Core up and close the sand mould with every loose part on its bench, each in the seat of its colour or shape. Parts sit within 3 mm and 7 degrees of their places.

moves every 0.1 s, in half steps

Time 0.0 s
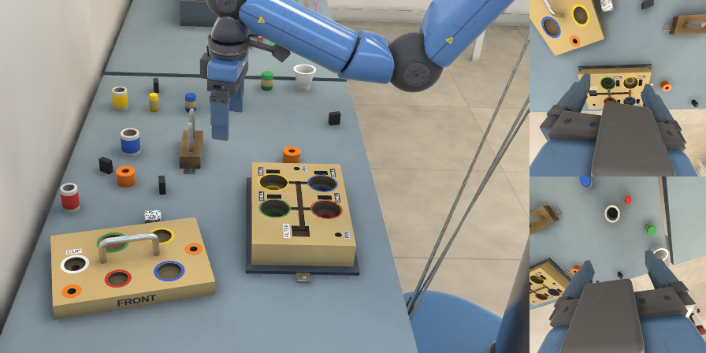C534 R504655634500600500520500598094e581613625 L492655522500600500520500598094e568619517

hold
R510508498500498500500
R523522493500494500460
R544538485500486500460
R562546479500480500460
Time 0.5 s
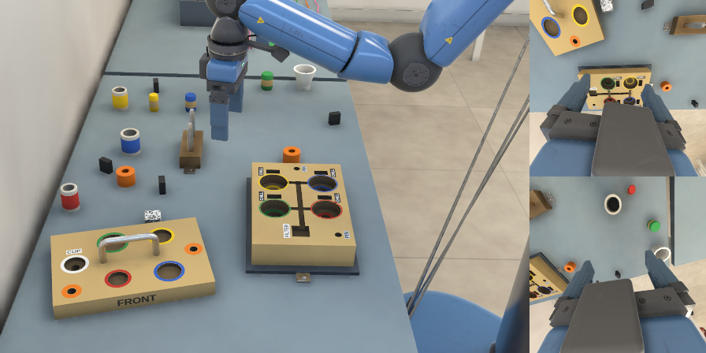C534 R511661631500600500513500599094e587617624 L492655522500600500520500598094e568619517

R572554475500478500500
R577560475500478500500
R579564474500478500500
R578566473500478500460
R577566475500476500467
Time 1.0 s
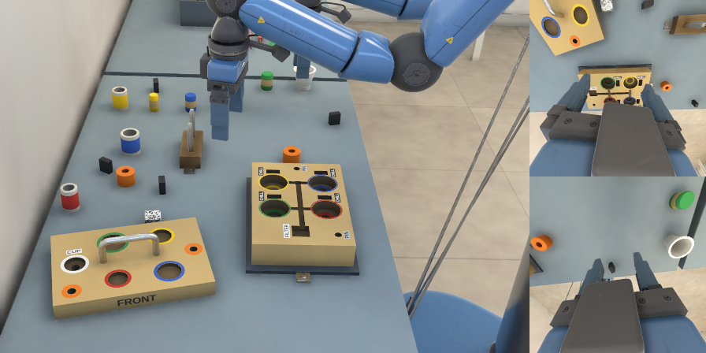C534 R532678624500600500491500600048e609628620 L492655522500600500520500598094e568619517

R577566475500476500500
R572562475498478499500
R567556477498480499500
R555548481500484500500
R538538488500490500500
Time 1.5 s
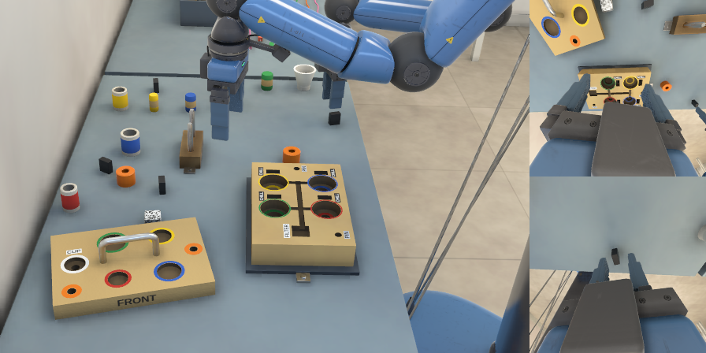C534 R550694618500600500473500596037e629632619 L492655522500600500520500598094e568619517

R520524494500494500500
R508510497
hold
hold
R500500500
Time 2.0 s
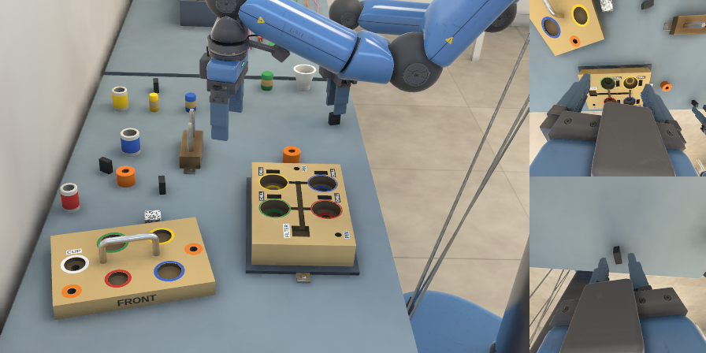C534 R552696618500600500471500596037e632633619 L492655522500600500520500598094e568619517

R498508499500498500500
R498518499500496500500
R500522500
R500520500500498500463
R500512500
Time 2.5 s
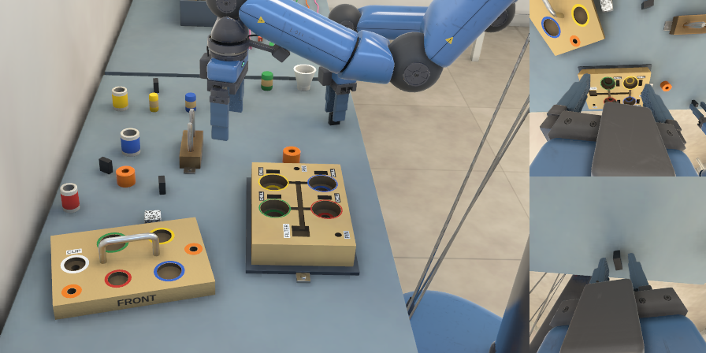C534 R551701618500600500469500595037e631633619 L492655522500600500520500598094e568619517

R500506500
R500502500
hold
hold
hold
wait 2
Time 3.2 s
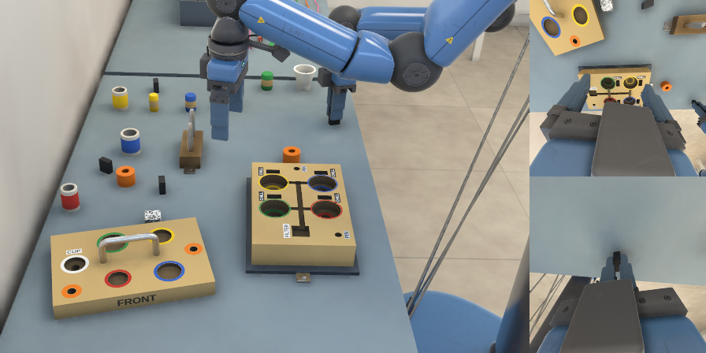C534 R551702618500600500468500595012e631633619 L492655522500600500520500598094e568619517

R511490496500504500500 L506506516
R525480489500508500500 L512514538500498500460
R540472483500514500500 L517520560500496500460
R551464479500518500500 L522524578500496500460
R557460475500520500500 L525528588500496500500
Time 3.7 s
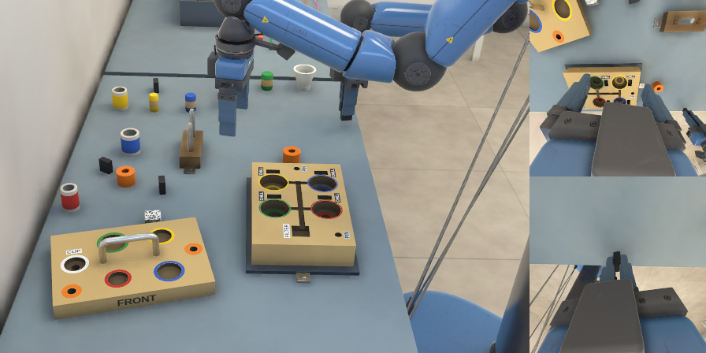C534 R559696614500600500478500598012e639633619 L495659534500600500518500598094e571621521

R558458473500520500500 L525532592500496500500
R558458473498520499500 L525534592502496501460
R558456473498522499500 L524536589502496501500
R556454472501522498500 L522536589500496500500
R556454472501520498500 L523534591500496500500
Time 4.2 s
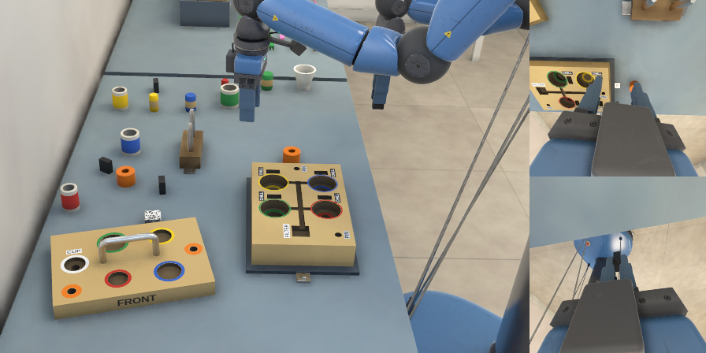C534 R575683606500600501499499600012e654631622 L502669560500600499514501599052e575621530

R558456473498520499500 L523534591502496501500
R557458475498520499500 L524532589502496501500
R554462476500518500500 L524528585502496501500
R547466477500516500500 L521526575
R534472482498512499500 L515522555500498500500
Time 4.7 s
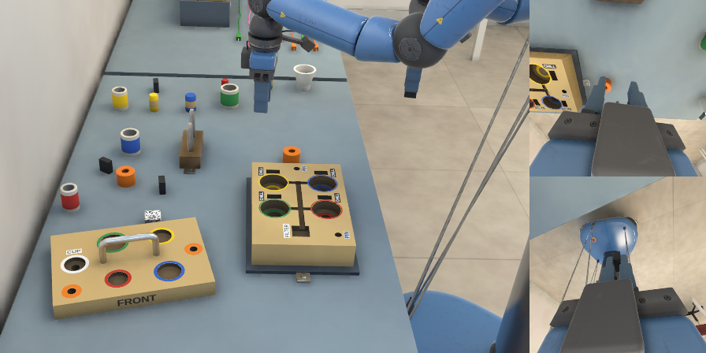C534 R591672600499600501517500599012e663628630 L508678584500600500511500599041e575619540

R523478488499508497500 L508516536
R510488493 L503510517
R502496496500502500500
hold
hold
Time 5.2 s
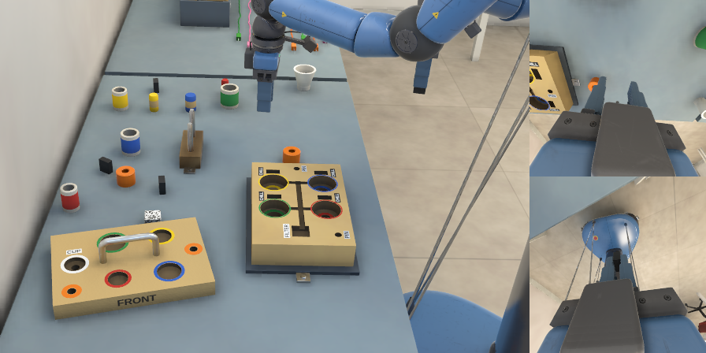C534 R594669598500600500521500598012e664628631 L509681589500600499510501599041e574617543

hold
hold
B501501501
B506506504
B512512508
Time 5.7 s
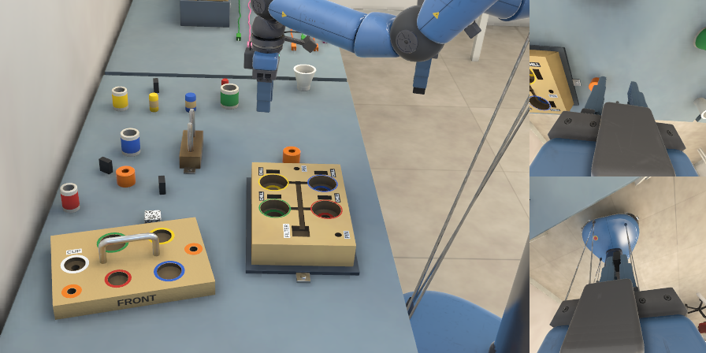C534 R593669597500600500520500598012e662628631 L508680588500600499510501600041e573617542

B518519513
B523525517
B527530520
R495500496 B531533522
B533535523
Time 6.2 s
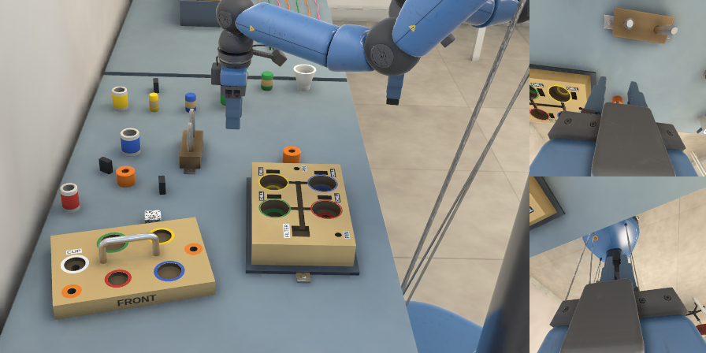C534 R574669582500600500514500599012e642628620 L491681566500600499503501600041e559617525

B534537524
B534537525
B534536525
B532535524
B529532522
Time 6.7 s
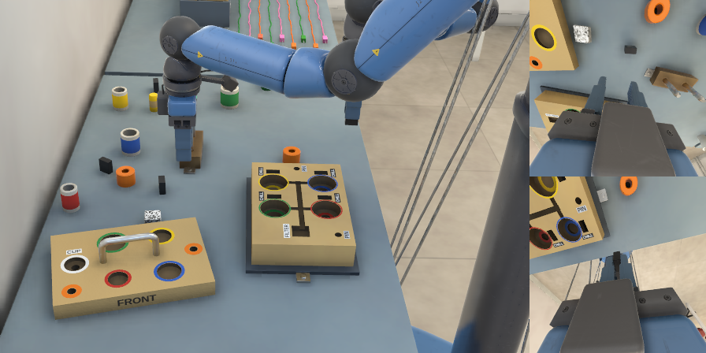C534 R550669558500600500504500600012e614628603 L468681535500600500493500600041e541617500

B526528519
B522523516
L505496504500498500500 B516517512
B510511508
B505505503
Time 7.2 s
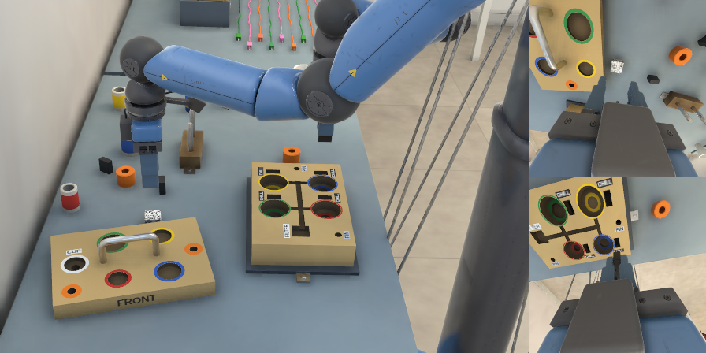C534 R537669543501600500498500600012e599628591 L457681515500600500487500599041e531617485

hold
hold
hold
hold
hold
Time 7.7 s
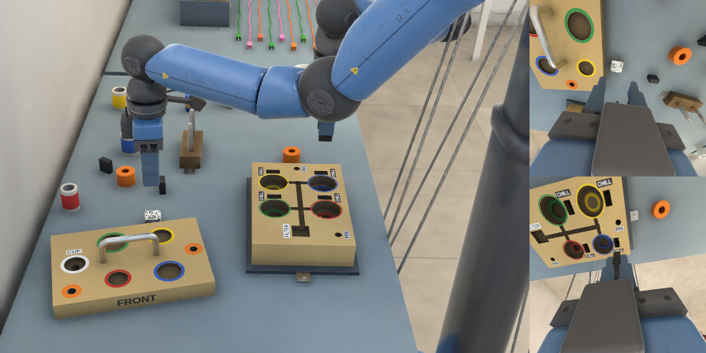C534 R538669544500600500498500600012e599628591 L458680516500600500487500599041e531617485

hold
R500506500e500508500 L500508500e500508500
R502522501e500524500 L502522501e500524500
R502538501e500536500 L502536501e500536500
R502544501e502540501 L500544500e500540500
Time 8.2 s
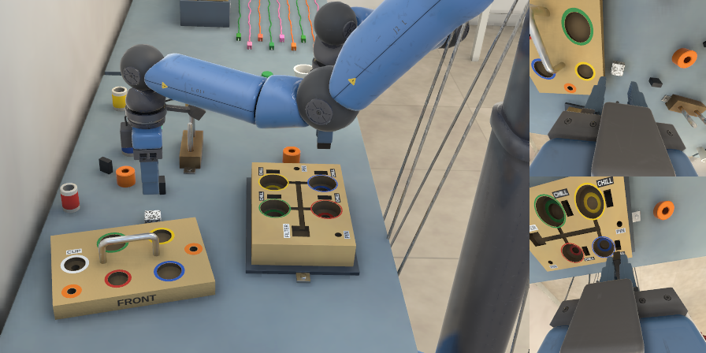C534 R538674543500600500498500600012e599632591 L457685515500600500487500599041e531622485

R500542500e502540501 L500542500e500540500
R498534499e498540499 L500534500e500540500
R498518499e498528499 L500518500e500528500
L500504500
hold
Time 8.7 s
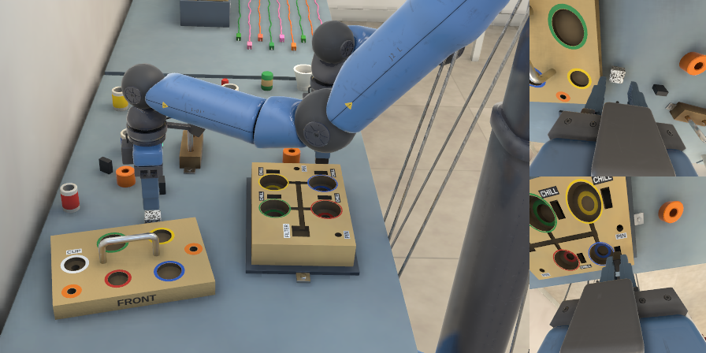C534 R537682543500600500498500600012e599641591 L457693515500600500487500599041e531630485

hold
hold
L500502500
R500508500 L498510499
R502516501 L498520499
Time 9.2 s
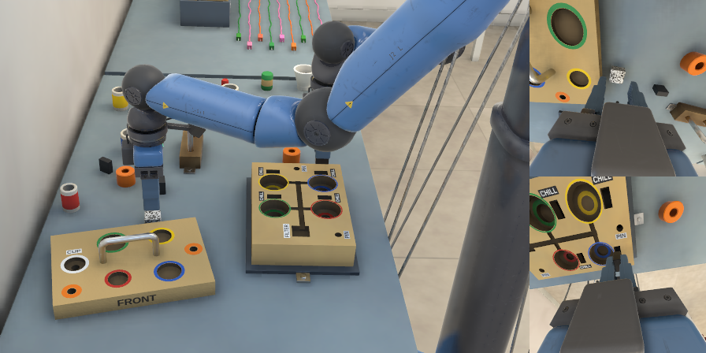C534 R537682543500600500498500600012e599640591 L457694515500600500487500599041e531630485

R502518501 L501524498
R502516501 L501522498
L500512500
R501502498
L500500500
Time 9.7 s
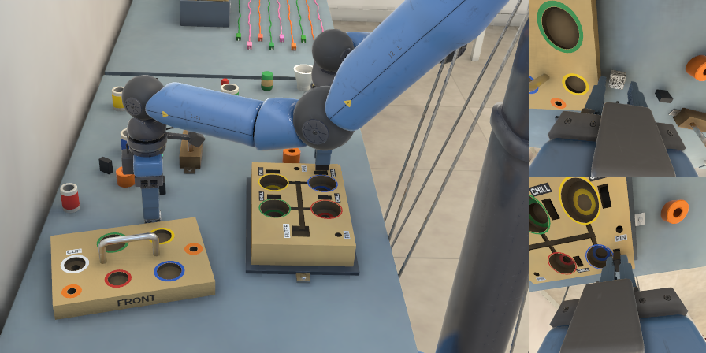C534 R538686543500600500498500600012e599640592 L457698515500600500487500599041e530629485

hold
R500500500500498500500
R500502500 L503504499500502500500
R500506500 L503510499
R500510500 L500512500
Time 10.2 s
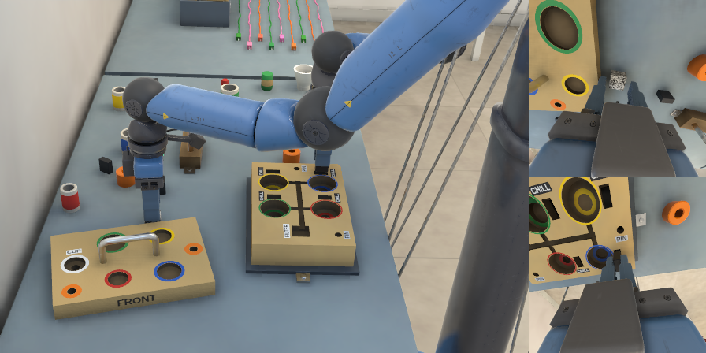C534 R538687543500600500498500600012e599640592 L457699515500600500488500599041e530629485

R500510500 L500510500
R500510500 L500508500
R500510500 L501510498
R500508500 L500510500
R502508501 L500510500
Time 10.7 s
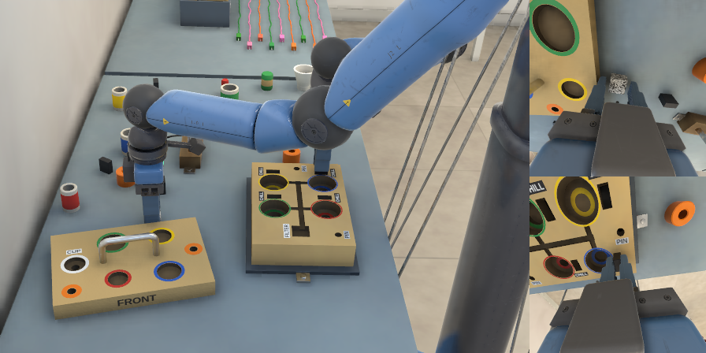C534 R537690543500600500498500600012e600640592 L457702515500600500488500599041e530629485

R502510501
R500510500 L500502500500502500460
R500508500
R500508500499500502510
R500506500499500502509
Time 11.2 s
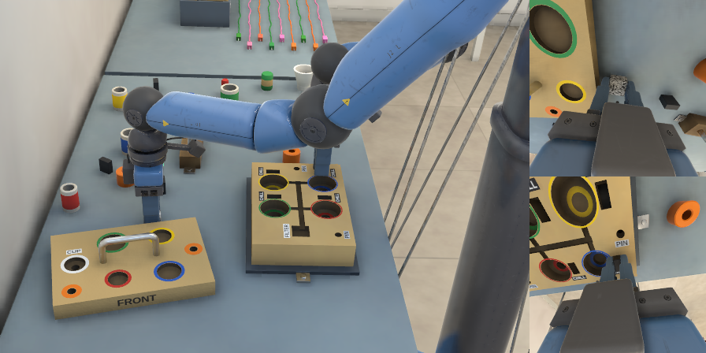C534 R538692543500600500498500600012e600640593 L457703515500600500489500599029e530629485

R500500500500500500500
hold
hold
hold
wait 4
L502498501
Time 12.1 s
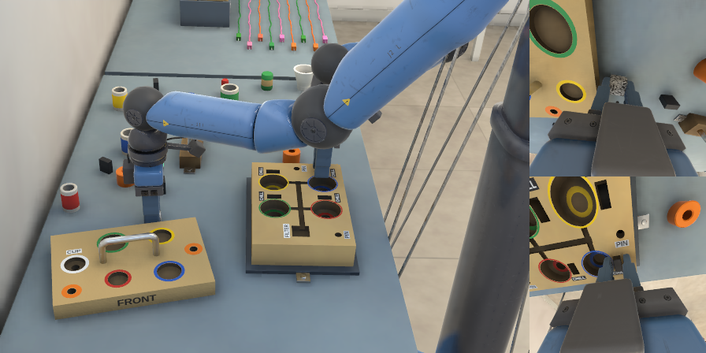C534 R538692543500600500498500600021e600640593 L457703515500600500489500599029e530629485

hold
R502500501
hold
hold
R497484501 L502488501
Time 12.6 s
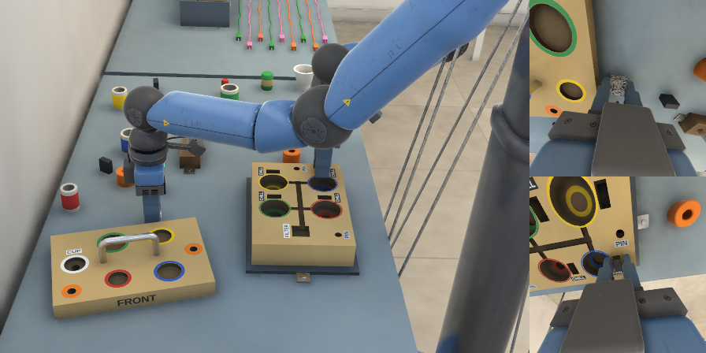C534 R538692543500600500498500600021e601640593 L457703515500600500489500599029e530629485

R492468508 L503476499
R481466522 L505468498
R468470538500500500529 L511462496
R451476557 L525460494
R440486572 L540464489500502500500
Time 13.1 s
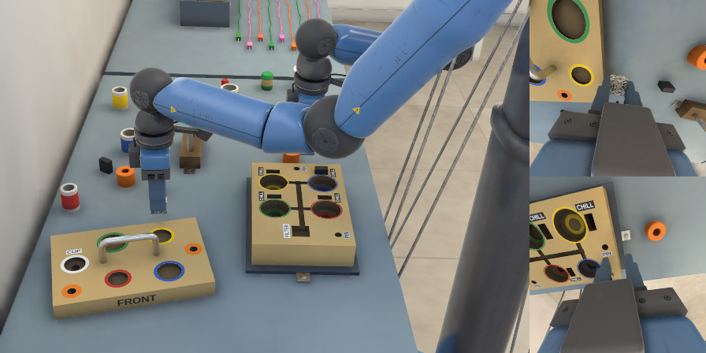C534 R528684554500600499498501600035e602641585 L462693514500600500489500599029e534632483

R435492576 L553468484
R435496578 L564474480500502500500
R433500577 L570478481
R433504577 L570482481501504498500
R432508579 L570488481
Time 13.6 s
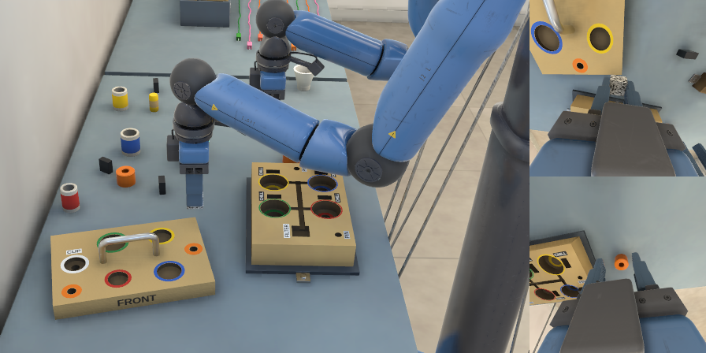C534 R510684575500600499498501600050e590644573 L480686508499600501492499600029e550640477

R432510579 L569490483498502499500
R433510577 L567492482498504499500
R433510577 L568494480
R433512577 L568496480501502498500
R433514577 L568498480500502500500
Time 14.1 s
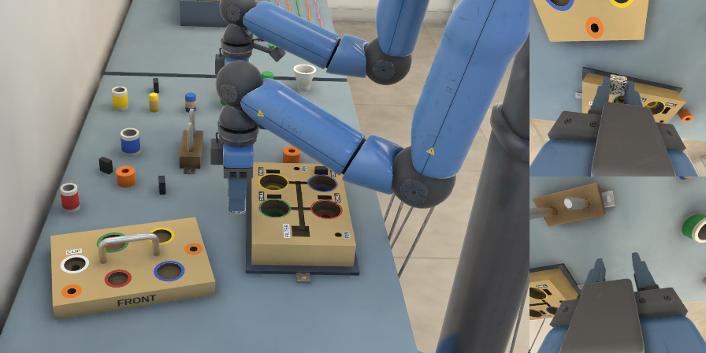C534 R492687597500600499498501600050e569645575 L499684503500600500494500600029e567645470

R433514577 L570500481500504500500
R433512577 L570500481
R433512577 L568502480499502497500
R431512577 L567506482499504497500
R435512572 L563508482500504500500
